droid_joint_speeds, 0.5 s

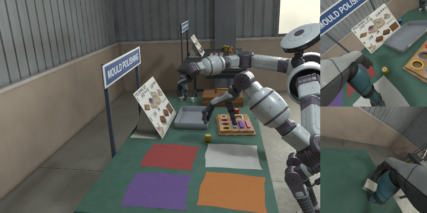R joints 130 23 -97 73 58 -86 90, 968 -106 34, 0 0 -100, 79 -61 0, 52, tips 21 22 154, 30 94 155, 5 94 155. L joints 17 63 59 121 77 -98 7, 490 610 146, 0 0 -100, -100 0 0, 119, tips 21 14 152, 30 -130 154, 6 -130 154. Torso joints 291. Base. Camera 111 2077 733, 41 -85 -31, -91 -42 -6

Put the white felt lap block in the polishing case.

[0.00, 0.00, -0.03, 0.00, 0.01, 0.02, 0.01, 0.59, 0.000, 0.007, 0.000, 0.000, -0.004, 0.000, 0.000, -0.004, 0.000, 0.00, 0.00, 0.00, 0.00, 0.00, 0.00, 0.00, 0.00, 0.000, 0.000, 0.000, 0.000, 0.000, 0.000, 0.000, 0.000, 0.000, 0.002, 0.000, 0.000, 0.000]
